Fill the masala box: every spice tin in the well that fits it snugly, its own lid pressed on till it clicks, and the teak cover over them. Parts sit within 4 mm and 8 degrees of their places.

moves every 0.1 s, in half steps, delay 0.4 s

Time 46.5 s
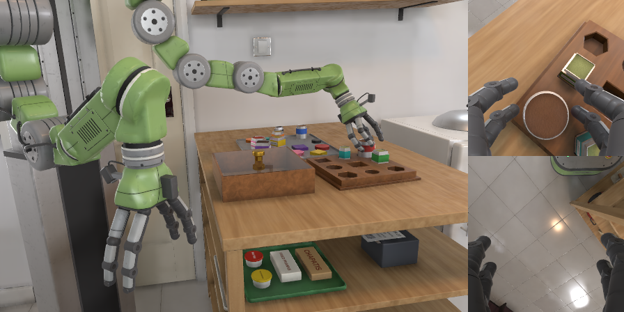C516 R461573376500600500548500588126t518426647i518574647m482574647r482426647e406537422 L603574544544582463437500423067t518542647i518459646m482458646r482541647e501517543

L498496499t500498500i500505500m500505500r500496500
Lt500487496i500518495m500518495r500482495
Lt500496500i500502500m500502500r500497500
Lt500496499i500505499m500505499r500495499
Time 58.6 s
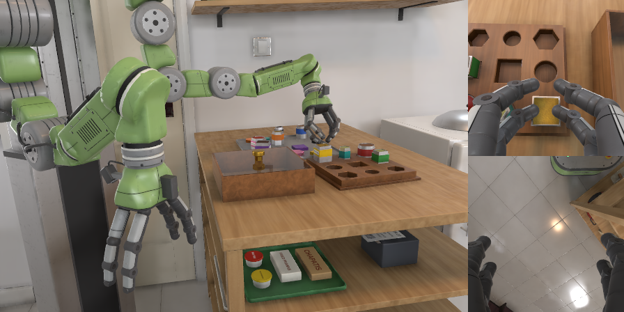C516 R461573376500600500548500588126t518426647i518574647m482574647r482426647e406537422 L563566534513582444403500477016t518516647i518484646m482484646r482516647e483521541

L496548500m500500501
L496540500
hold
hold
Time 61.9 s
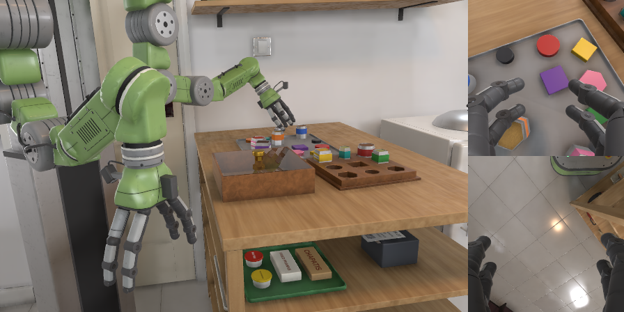C516 R461573376500600500548500588126t518426647i518574647m482574647r482426647e406537422 L542567605556582486477500403051t518534647i518466646m482466647r482534647e460527553

hold
hold
L497498496500500500500
L497500496e501488498
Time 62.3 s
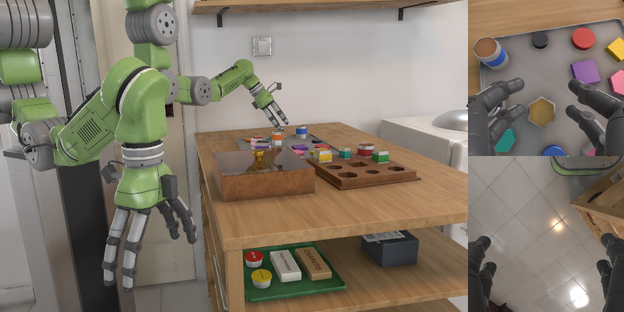C516 R461573376500600500548500588126t518426647i518574647m482574647r482426647e406537422 L538569618557582497495499400051t518534647i518466646m482466647r482534647e459528556

L497516496
L497532496
L497540496
L498530499
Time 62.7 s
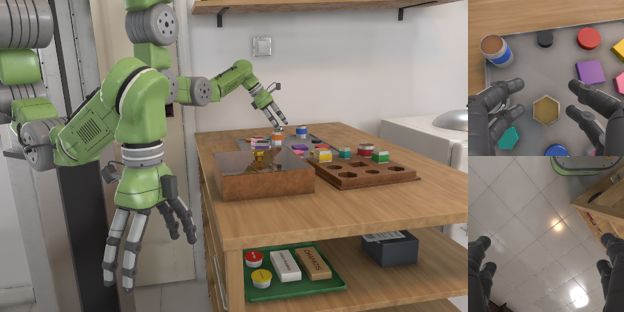C516 R461573376500600500548500588126t518426647i518574647m482574647r482426647e406537422 L537569619558582499497500400051t518534647i518466646m482466647r482534647e459528556

L496518498
hold
hold
Lt500497500i500502500m500503500r500497500
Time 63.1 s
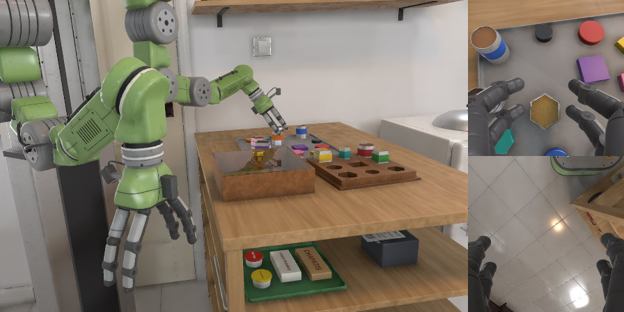C516 R461573376500600500548501588126t518426647i518574647m482574647r482426647e406537422 L537575618558582498497500400051t518534647i518466646m482466647r482534647e459528555

Lt500495500i500505500m500505500r500494500
Lt500495500m500505500
Lt500494500i500505500m500505500r500494500
Li500505500m500505500r500495500
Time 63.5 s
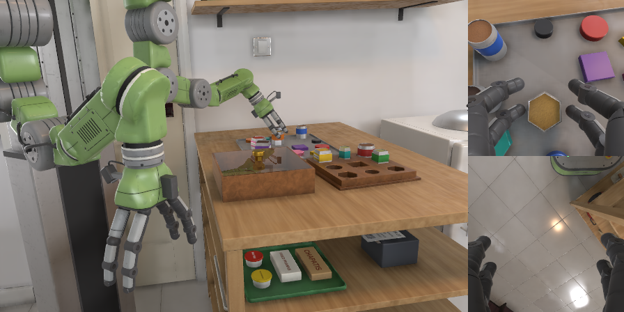C516 R461573376500600500548500588126t518426647i518574647m482574647r482426647e406537422 L537577618558582498497500400051t518534647i518466646m482466647r482534647e458529555

Lt500496499i500505499m500506499r500494499
L498496499t500490497i500514496m500516495r500484495
L498478499t500499500i500501500m500504499r500497499
L499454497t500502501
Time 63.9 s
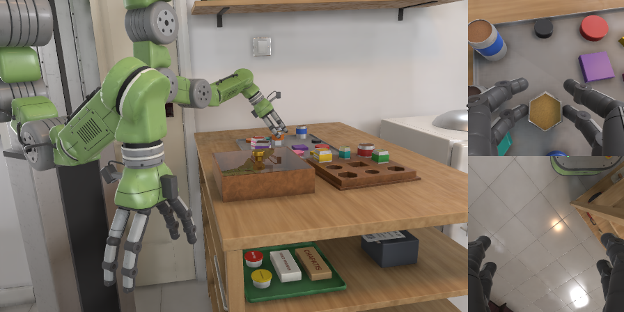C516 R461573376500600500548500588126t518426647i518574647m482574647r482426647e406537422 L537577618558582498497500400040t518527647i518472646m482471647r482528647e458529555

L507432486500498500500m500504500
L518424469m500505500r500496500
L534440443500496500500m500506500
L548464423500494500500m500506499r500495499
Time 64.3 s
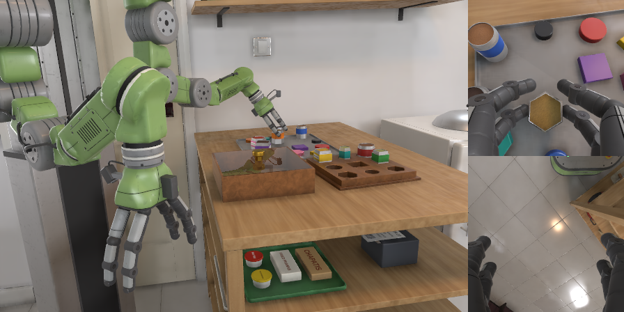C516 R461573376500600500548501588126t518426647i518574647m482574647r482426647e406537422 L537575618558582498497500400026t518521646i518479645m482472647r482527647e459529555

L555484414500494500500m500506499r500494499
L558492413500496500500t500502500i500498501m500505499r500495499
L558496413498494499500i500498500m500505498r500495498
L557494414499494497500r500494498
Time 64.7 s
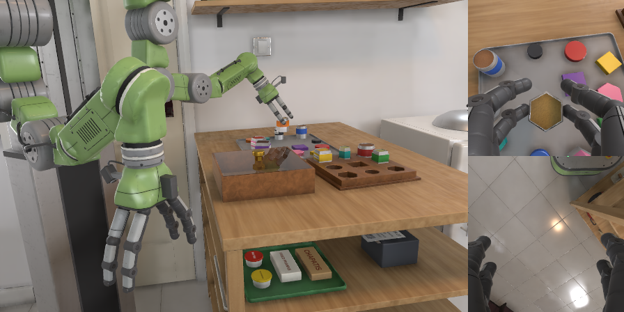C516 R461573376500600500548501588126t518426647i518574647m482574647r482426647e406537422 L543562609557582500500500400033t518525647i518475646m482473647r482528647e459525551

L555496414499494497500i500499500
L556496412500496500500
L556496412500496500500
L557494410500494500500
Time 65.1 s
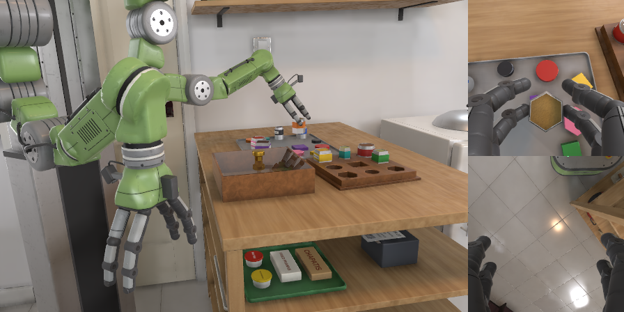C516 R461573376500600500548501588126t518426647i518574647m482574647r482426647e406537422 L554561593557582503504500400036t518526647i518474647m482473647r482528647e461525543

L556496412498494499500m500506499
L558496413499494497500r500494498
L556498412501494498500m500506498r500493498
L556494412500494500500m500507498
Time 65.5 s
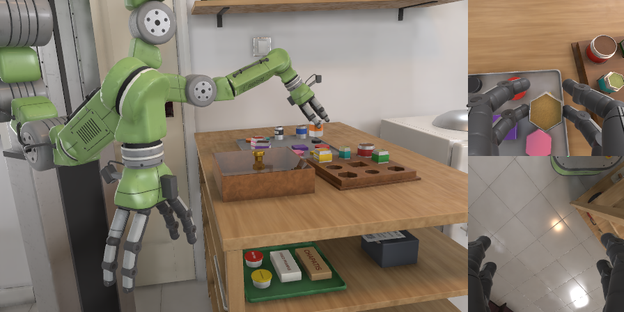C516 R461573376500600500548501588126t518426647i518574647m482574647r482426647e406537422 L569560572557582505509500400037t518527647i518473647m482472647r482528647e464525537

L555494414498494499500
L555494414r500493499
L556496412501496498500
L556496412500494500500
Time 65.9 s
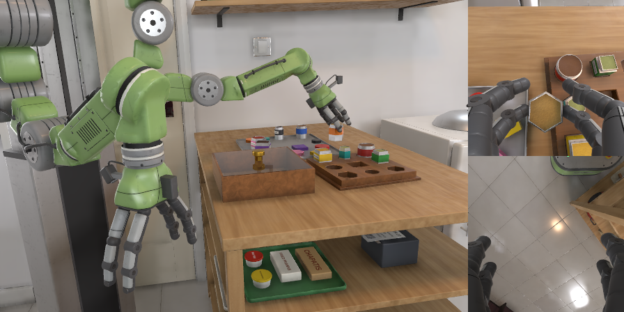C516 R461573376500600500548501588126t518426647i518574647m482574647r482426647e406537422 L582560553557582508514501401038t518527647i518473647m482472647r482527646e471524531

L556496412500494500500
L555496414499494497500m500508499
L554500417499494497500
L549504422500496500500
